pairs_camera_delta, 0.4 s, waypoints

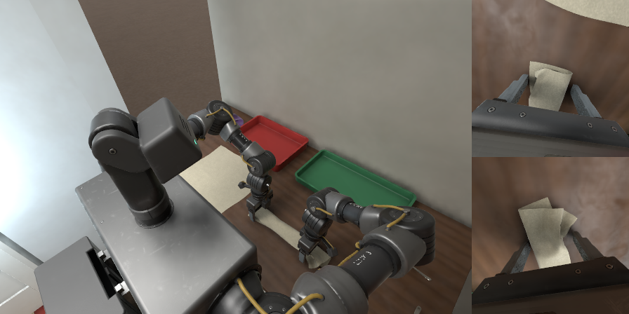R 278 352 937, 9 73 68, -73 51 -45, 84. L 106 237 1079, 9 72 69, 73 -52 45, 85. Base. Camera 1755, -9 -72 -68

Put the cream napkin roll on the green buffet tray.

R: position x=+0 y=+1 z=+1 rotation rx=+0.5 ry=+0.0 rz=-0.1 grip=-5 | L: position x=+0 y=+1 z=+1 grip=-5 | base forward=+0 left=+0 turn_left=+0.0
